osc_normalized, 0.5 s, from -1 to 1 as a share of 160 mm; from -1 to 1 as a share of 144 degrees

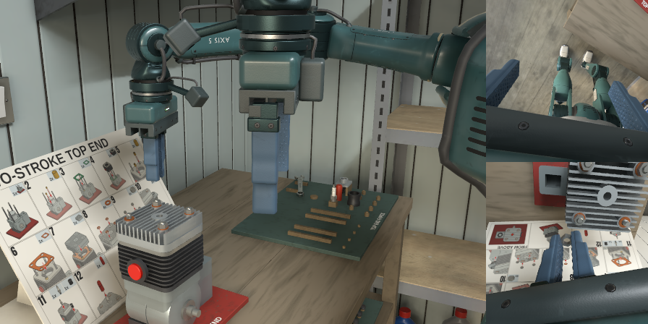R 586 -125 255, 1 1 -100, 5 100 1, 12. L 357 178 359, 0 0 -100, 0 -100 0, 110. Base. Camera 307 642 516, 16 -94 -29, -99 -17 0

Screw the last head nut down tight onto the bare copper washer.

[0.096, 0.452, -0.099, 0.001, -0.002, 0.098, 0.99, 0.000, 0.000, 0.000, 0.000, 0.000, 0.000, -1.00, 0.000, 0.000, 0.000]
